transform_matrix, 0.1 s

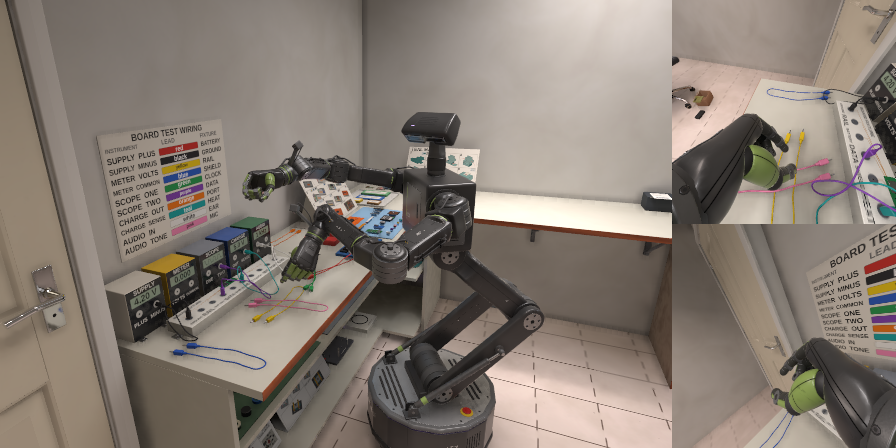R 636 232 364, 19 89 -42, 96 -7 27, 12, tips 15 28 124, 15 66 126, 7 43 74, -10 40 66, -22 39 59. L 569 221 108, 60 -19 -78, -12 -98 15, 10, tips 15 -29 124, 15 -64 125, 6 -44 75, -10 -40 66, -21 -39 60. Base. Camera 554 1401 665, -12 -94 -32, -99 13 -2
right matrix: -0.214 0.959 0.188 0.636 0.454 -0.073 0.888 0.232 0.865 0.275 -0.420 0.364; gripper: 0.012; thumb: 0.015 0.028 0.124; index: 0.015 0.066 0.126; middle: 0.007 0.043 0.074; ring: -0.010 0.040 0.066; little: -0.022 0.039 0.059
left matrix: 0.791 -0.123 0.599 0.569 -0.007 -0.982 -0.191 0.221 0.612 0.146 -0.777 0.108; gripper: 0.010; thumb: 0.015 -0.029 0.124; index: 0.015 -0.064 0.125; middle: 0.006 -0.044 0.075; ring: -0.010 -0.040 0.066; little: -0.021 -0.039 0.060
base: 0.000 0.000 0.000

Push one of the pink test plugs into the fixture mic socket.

right matrix: -0.212 0.959 0.187 0.636 0.454 -0.073 0.888 0.232 0.865 0.274 -0.420 0.364; thumb: 0.015 0.027 0.125; middle: 0.006 0.043 0.073; little: -0.021 0.039 0.058
left matrix: 0.747 -0.119 0.654 0.572 -0.088 -0.993 -0.081 0.220 0.659 0.003 -0.752 0.076; middle: 0.006 -0.044 0.074; ring: -0.010 -0.040 0.067
